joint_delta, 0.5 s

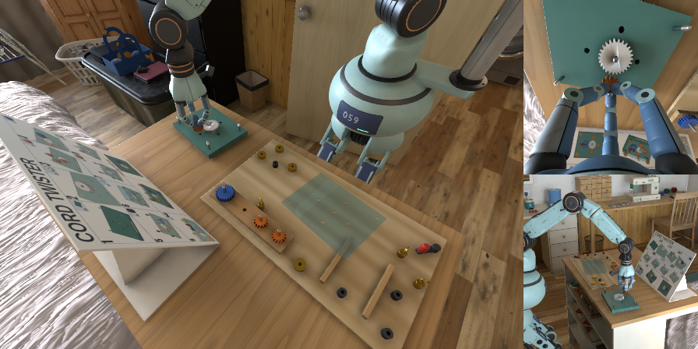R joints 36 41 87 7 45 -107, 442 -338 871, 1 0 -100, 41 91 0, 3, tips 0 -10 147, 8 4 146, -8 5 147. Torso joints 270. Base. Camera 741 173 1306, -47 -42 -78, -64 76 -2

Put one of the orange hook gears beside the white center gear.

R499512500501488499497t500507497i491495495m509494495
